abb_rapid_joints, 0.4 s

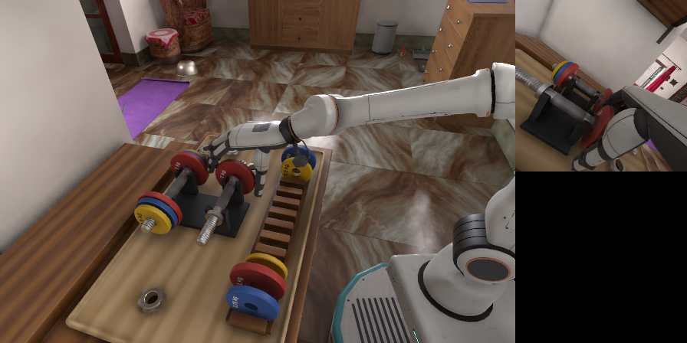R joints 27 -8 119 29 18 -42, 614 -216 77, 32 -9 -94, 90 -28 33, 118, tips 39 -4 178, 31 138 178, 6 134 178, -18 139 173, -40 138 151. Torso joints 221. Base. Camera 544 379 596, 2 -76 -65, -100 1 -4
MoveAbsJ [27.0,-8.0,118.8,28.9,18.0,-42.1], vmax, fine, tool0;
g_MoveTo 118.3;
Set_thumb [38.5,-3.8,178.5];
Set_index [30.9,137.9,177.8];
Set_middle [5.8,133.6,177.9];
Set_ring [-17.7,139.2,172.7];
Set_little [-39.5,138.2,150.5];
Set_torso [221.4];
Set_base [0.0,0.0,0.0];

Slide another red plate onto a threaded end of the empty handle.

MoveAbsJ [26.9,-7.6,118.7,28.1,17.9,-41.0], vmax, fine, tool0;
g_MoveTo 120.8;
Set_thumb [32.2,-11.5,176.8];
Set_index [30.9,132.8,178.6];
Set_middle [5.7,133.4,177.9];
Set_ring [-17.7,139.1,172.7];
Set_little [-39.9,139.8,150.1];
Set_base [0.1,-0.1,0.0];
